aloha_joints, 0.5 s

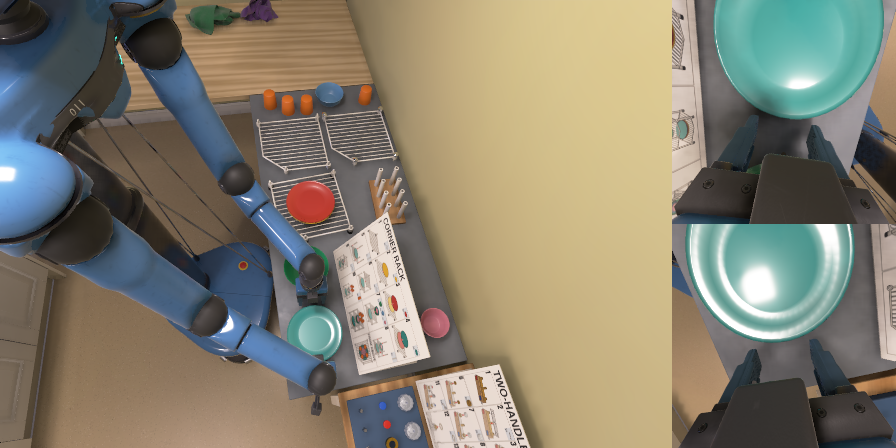R joints 22 17 62 8 -85 -123, 488 -346 831, -4 17 -98, 98 18 -1, 64. L joints -41 24 51 7 -68 -41, 451 -137 831, 3 -17 -99, -98 -18 0, 64. Torso joints 818. Base. Camera 467 -425 1997, 4 44 -90, 100 6 7
[-0.714, 0.426, 0.890, 0.117, -1.189, -0.715, 0.68, 0.385, 0.301, 1.084, 0.146, -1.484, -2.155, 0.68, 0.818, 0.000, 0.000, 0.000]

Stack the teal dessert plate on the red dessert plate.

[-0.728, 0.476, 0.781, 0.118, -1.126, -0.708, 0.68, 0.365, 0.290, 1.073, 0.148, -1.456, -2.139, 0.68, 0.818, 0.000, 0.000, 0.000]
